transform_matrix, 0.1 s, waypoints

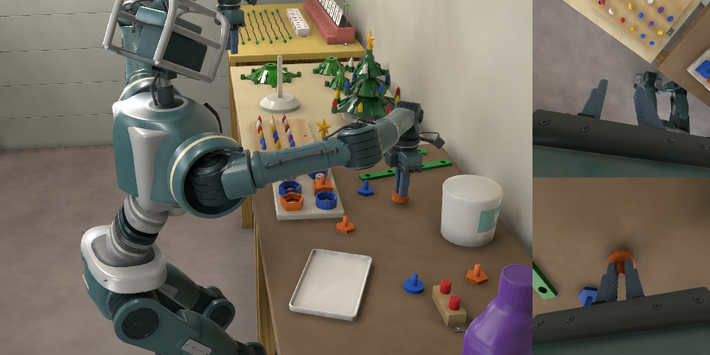R 579 -176 36, 0 0 -100, -18 -98 0, 12. L 379 443 282, -1 0 -100, 0 -100 0, 40. Base. Camera -409 -1443 862, 39 81 -45, 90 -44 -1
right matrix: 0.984 -0.176 0.001 0.579 -0.176 -0.984 0.003 -0.176 0.001 -0.003 -1.000 0.036; gripper: 0.012
left matrix: 1.000 0.001 -0.007 0.379 0.001 -1.000 0.002 0.443 -0.007 -0.002 -1.000 0.282; gripper: 0.040
base: 0.000 0.000 0.000

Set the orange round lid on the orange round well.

right matrix: 0.984 -0.176 0.001 0.529 -0.176 -0.984 0.002 -0.118 0.001 -0.003 -1.000 0.086; gripper: 0.009
left matrix: 1.000 0.002 0.000 0.379 0.002 -1.000 0.000 0.443 0.000 0.000 -1.000 0.282
base: 0.000 -0.001 0.000
